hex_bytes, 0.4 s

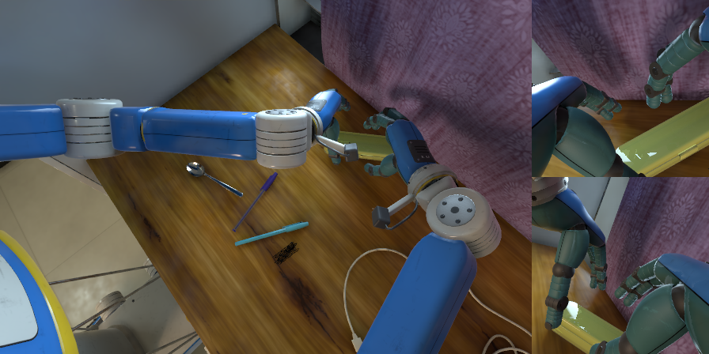R 126 558 262, -34 86 38, 8 -38 92, 61, tips 15 9 125, 21 85 126, 4 85 125. L 75 577 305, 34 94 -2, -19 5 -98, 96, tips 15 9 124, 21 -103 125, 4 -103 125. Camera 640, -11 93 35, 99 12 0

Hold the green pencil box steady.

7F97F28318008008005BE80080080080080080080080080079D82192380C8028034AA80171D8077FF8D58078018D97FC
